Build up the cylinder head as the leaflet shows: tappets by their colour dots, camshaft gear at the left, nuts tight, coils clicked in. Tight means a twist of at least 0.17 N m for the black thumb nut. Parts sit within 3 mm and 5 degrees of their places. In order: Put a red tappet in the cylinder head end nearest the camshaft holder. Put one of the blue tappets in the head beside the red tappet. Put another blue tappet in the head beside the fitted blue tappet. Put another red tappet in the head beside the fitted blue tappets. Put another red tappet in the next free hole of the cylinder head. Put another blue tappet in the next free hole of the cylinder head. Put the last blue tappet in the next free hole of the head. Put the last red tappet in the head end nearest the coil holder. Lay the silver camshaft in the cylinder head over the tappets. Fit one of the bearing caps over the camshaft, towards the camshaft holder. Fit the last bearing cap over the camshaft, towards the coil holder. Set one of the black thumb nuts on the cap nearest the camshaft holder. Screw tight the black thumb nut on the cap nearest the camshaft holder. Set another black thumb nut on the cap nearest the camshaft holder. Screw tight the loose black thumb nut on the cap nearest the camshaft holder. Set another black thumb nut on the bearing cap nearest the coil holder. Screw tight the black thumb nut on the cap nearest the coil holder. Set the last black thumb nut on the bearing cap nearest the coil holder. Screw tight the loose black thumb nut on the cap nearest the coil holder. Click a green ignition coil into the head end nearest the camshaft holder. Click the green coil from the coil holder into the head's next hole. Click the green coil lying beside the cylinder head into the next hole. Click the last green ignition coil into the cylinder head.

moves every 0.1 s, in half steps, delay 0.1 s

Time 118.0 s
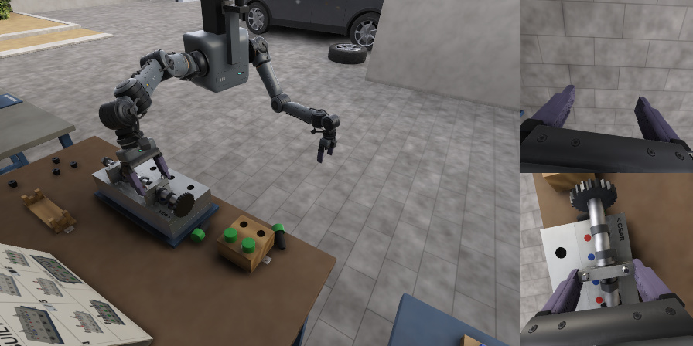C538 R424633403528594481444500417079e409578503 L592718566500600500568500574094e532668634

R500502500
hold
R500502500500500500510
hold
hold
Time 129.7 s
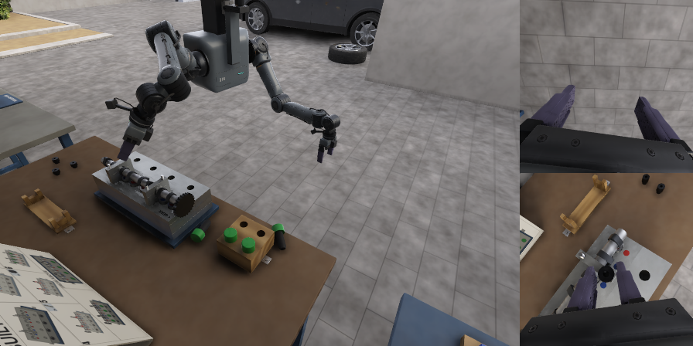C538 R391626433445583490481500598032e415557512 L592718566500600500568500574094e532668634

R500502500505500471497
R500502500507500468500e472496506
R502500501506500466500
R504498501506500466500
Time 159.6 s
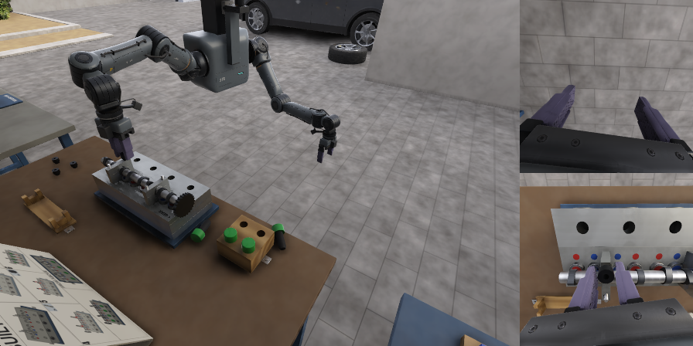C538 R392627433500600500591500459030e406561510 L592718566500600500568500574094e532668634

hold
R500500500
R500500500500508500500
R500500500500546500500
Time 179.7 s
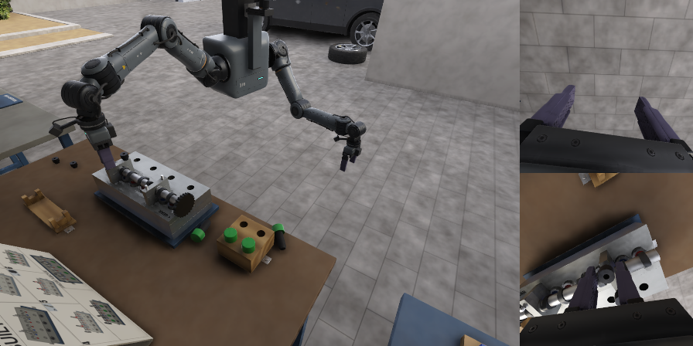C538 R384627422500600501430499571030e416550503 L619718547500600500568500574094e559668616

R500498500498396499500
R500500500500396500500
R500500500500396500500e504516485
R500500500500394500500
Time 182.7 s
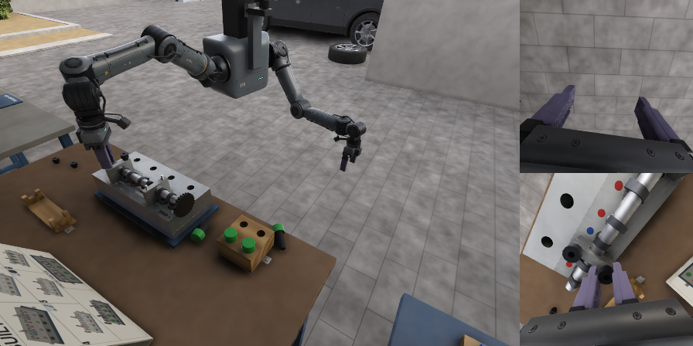C538 R384627422500600500511500401022e416557498 L619718547500600500568500574094e559668616

R500500500500604500500
R500500500498604499500
R499500502500604500500
R499500502500606500500
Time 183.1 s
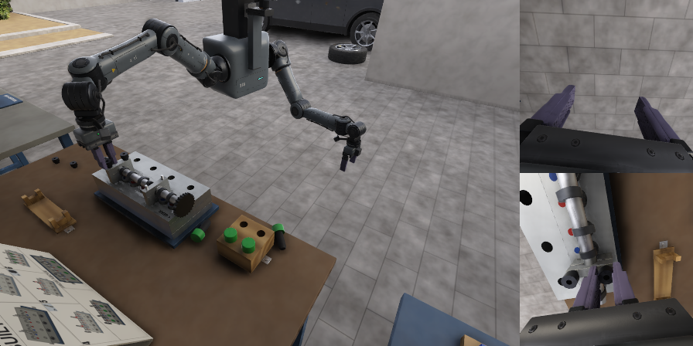C538 R384627421500600500435500424022e417553501 L619718547500600500568500574094e559668616

R499500502500606500500
R502500501500604500500
R502500501500606500500
R502500501500606500500
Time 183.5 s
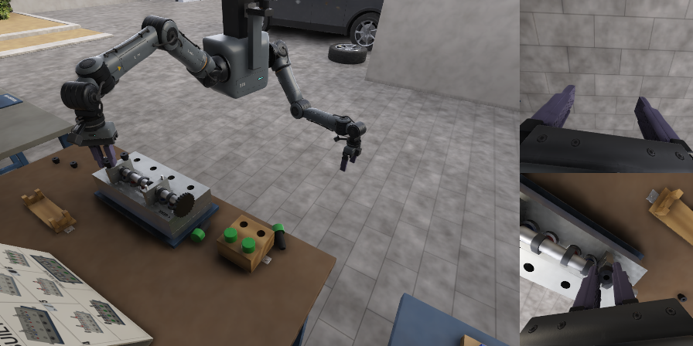C538 R384627421500600500400500495022e417550503 L619718547500600500568500574094e559668616

R500500503500604500500
R502500501500604500500
R502500501500606500500
R502500501500604500500
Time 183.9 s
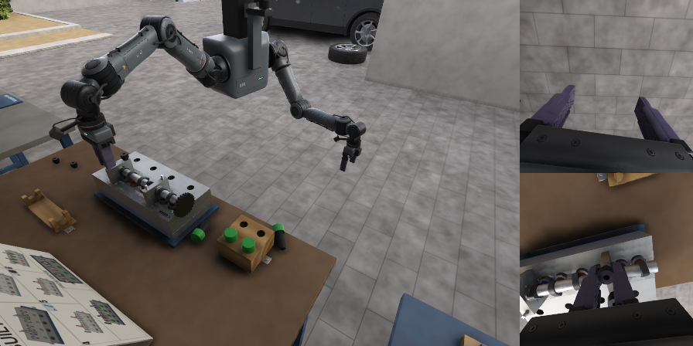C538 R384627421500600500428500569022e415550503 L619718547500600500568500574094e559668616

R502500501500604500500
R502500501500606500500
R502500501500606500500
R502500501500604500500
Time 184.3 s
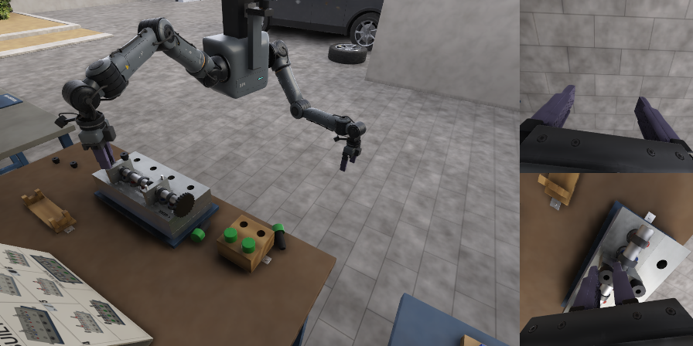C538 R384627422500600500500500600022e414552503 L619718547500600500568500574094e559668616

R503500500500604500500
R503500500500606500500
R503500500498606499500
R501500498498606499500
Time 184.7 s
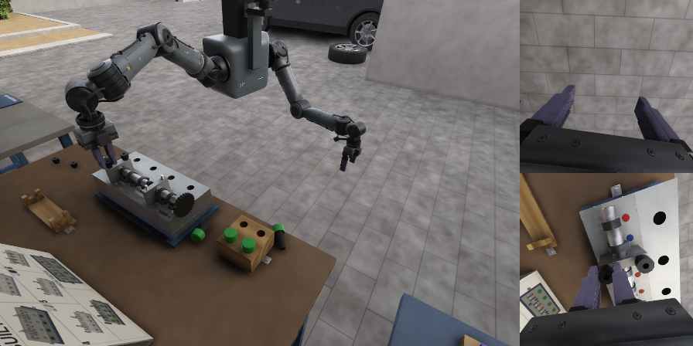C538 R384627422500600500573500569022e413556500 L619718547500600500568500574094e559668616

R501500498500604500500
R501500498500604500500e504520485
R501500498500606500500
R501500498500606500500e502510494
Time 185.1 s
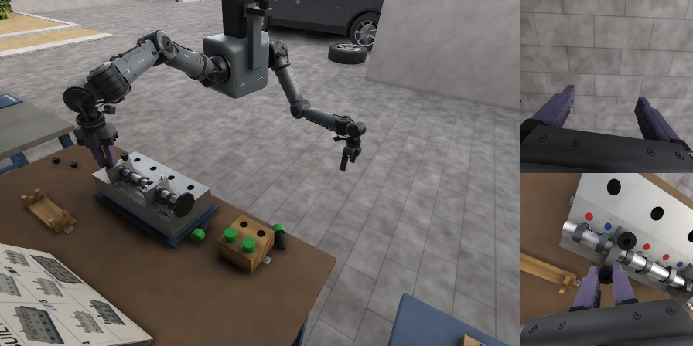C538 R384627422500600500600500495022e413561497 L619718547500600500568500574094e559668616

R501500498500606500500e500502500
R500500500500604500510
R500500500500604500507
R500500500500598500500
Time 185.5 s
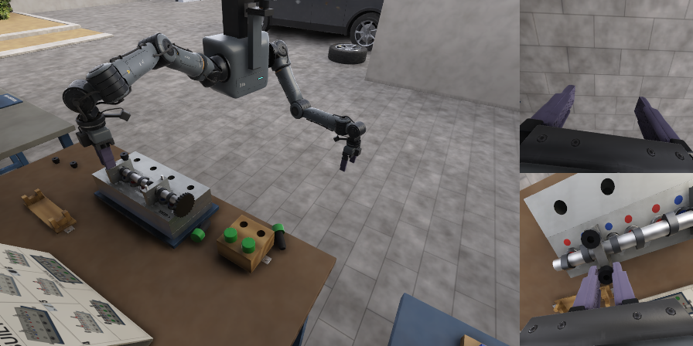C538 R384627422500600500565500424022e413564495 L619718547500600500568500574094e559668616

R500500500500562500500
hold
R500500500500502500500
hold
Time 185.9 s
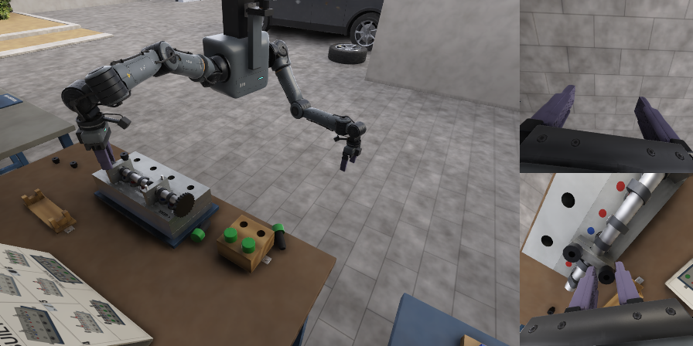C538 R384627422500600500523500403029e415568492 L619718547500600500568500574094e559668616

hold
hold
R500500500500454500500
R498500499500410500500
R498500499500396500500
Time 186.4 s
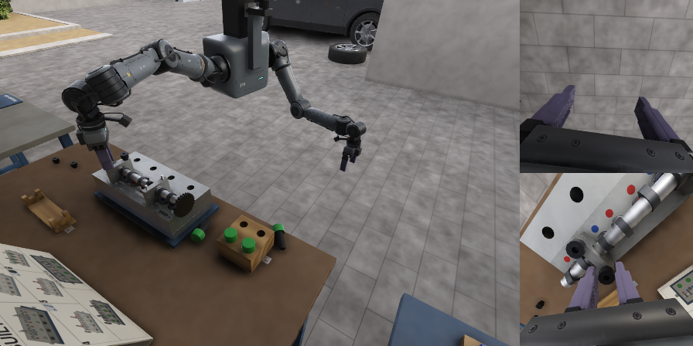C538 R384627422500600500545500411029e415567493 L619718547500600500568500574094e559668616

R500500500500394500500
R501498498500394500500
R500500500500394500500
R500500500498396499500
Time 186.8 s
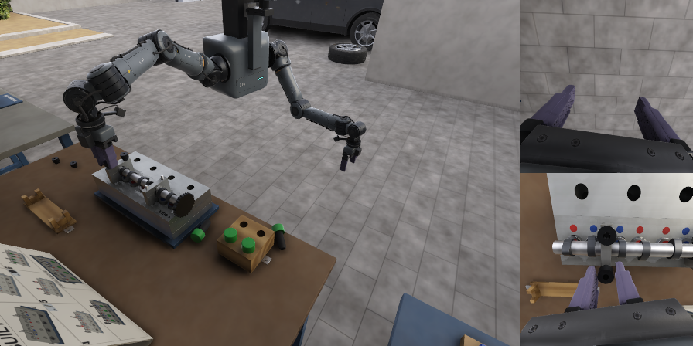C538 R384627421500600501596500472029e413561497 L619718547500600500568500574094e559668616

R500498500498396499500
R500500500499394502500
R500500500499394502500
R500500500500396500500
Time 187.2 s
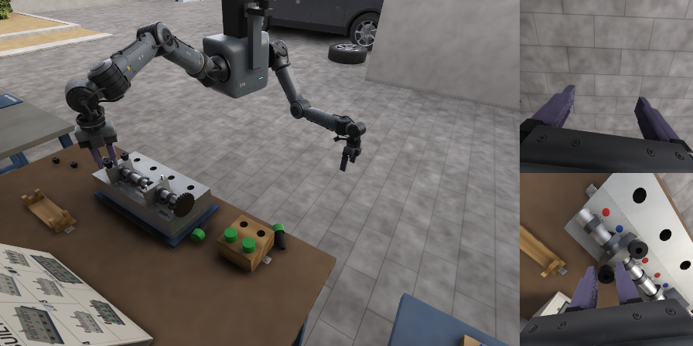C538 R384628422500600500586500550029e412555500 L619718547500600500568500574094e559668616

R500500500500396500500
R500500500500396500500
R500500500500394500500
R500500500500394500500
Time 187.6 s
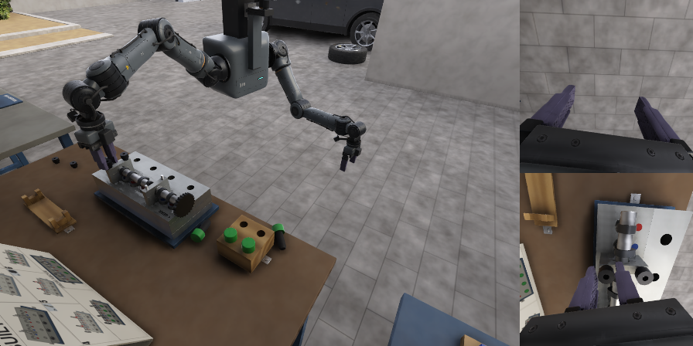C538 R384627422500600500523500597029e414552503 L619718547500600500568500574094e559668616

R500500500500396500500
R500498500500396500500
R500500500500394500500
R500500500498394499500
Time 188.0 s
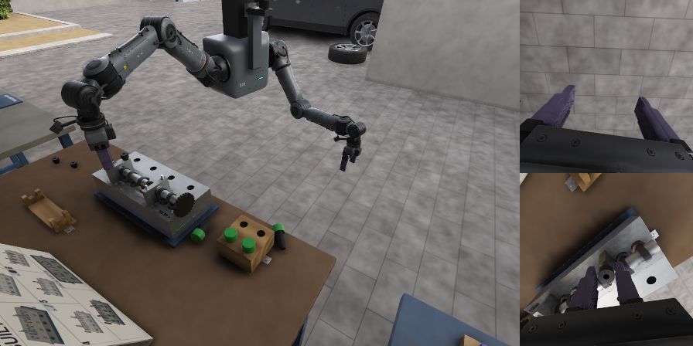C538 R384627422500600501445499584029e415550503 L619718547500600500568500574094e559668616

R500500500498396499500
R500500500500396500500
R501500498500394500500
R501498498500394500500e505514486
